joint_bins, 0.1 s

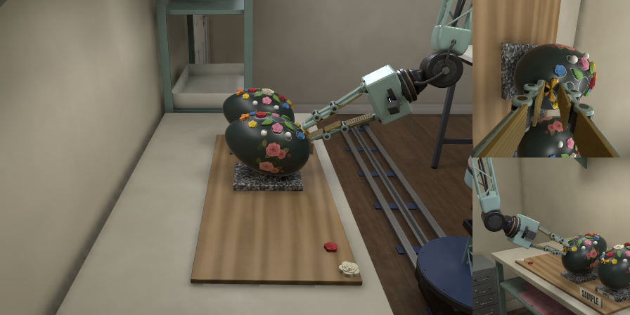R joints -38 40 127 -130 51 77, 796 349 1030, 87 -8 -49, 49 -2 87, 25. Torso joints 149. Base. Camera 966 1412 1446, 3 -90 -43, -100 -3 -1

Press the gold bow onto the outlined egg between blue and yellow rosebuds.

127 131 129 126 136 132 37 128 128 128 128
